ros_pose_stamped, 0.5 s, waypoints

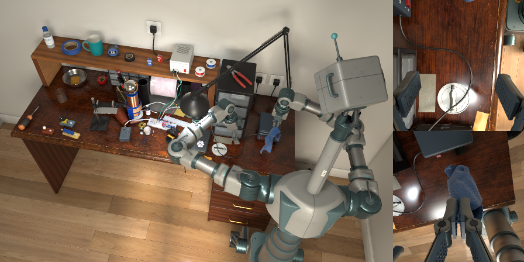R 477 118 239, 10 -1 -100, -26 -97 -2, 2. L 429 296 161, 0 -38 -92, -100 -1 0, 91. Base. Camera -686 367 1560, 62 8 -78, 17 -98 3
right_pose: {position: {x: 0.4773, y: 0.1179, z: 0.2391}, orientation: {x: -0.990, y: 0.129, z: -0.048, w: 0.002}}
right_gripper: {position: 0.0019}
left_pose: {position: {x: 0.4290, y: 0.2965, z: 0.1607}, orientation: {x: 0.696, y: -0.691, z: 0.139, w: 0.139}}
left_gripper: {position: 0.0908}
base: {forward: 0.0000, left: 0.0000, turn_left: 0.000}

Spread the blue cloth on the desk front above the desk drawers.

right_pose: {position: {x: 0.4804, y: 0.1208, z: 0.2389}, orientation: {x: -0.976, y: 0.211, z: -0.045, w: -0.006}}
right_gripper: {position: 0.0040}
left_pose: {position: {x: 0.4287, y: 0.2964, z: 0.1612}, orientation: {x: 0.696, y: -0.690, z: 0.139, w: 0.138}}
base: {forward: 0.0000, left: 0.0002, turn_left: 0.000}
